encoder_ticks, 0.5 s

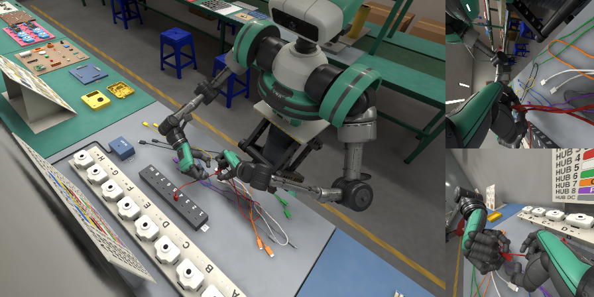R joints 31 26 -30 95 90 -72 5, 426 8 102, -56 60 -57, 73 68 0, 12, tips 17 28 107, 18 66 108, 6 43 74, -10 40 66, -22 39 60. L joints 23 36 -27 117 87 -73 -106, 407 25 108, 49 -52 -70, 69 73 -5, 2, tips 19 -33 108, 19 -56 109, 7 -45 63, -10 -43 56, -22 -42 51. Torso joints 274. Base. Camera 748 404 796, -46 -49 -74, -77 64 6
2401,2343,1705,3131,3068,1234,2104,12,17,28,107,18,66,108,6,43,74,-10,40,66,-22,39,60,2315,2452,1737,3379,3038,1222,837,2,19,-33,108,19,-56,109,7,-45,63,-10,-43,56,-22,-42,51,274,0,0,2048

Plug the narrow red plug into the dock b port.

2418,2346,1716,3102,3085,1215,2087,12,17,28,107,18,66,108,6,43,75,-10,40,66,-21,40,59,2315,2452,1736,3378,3038,1222,838,1,21,-57,92,23,-35,93,7,-45,63,-10,-44,56,-22,-42,51,274,0,0,2048
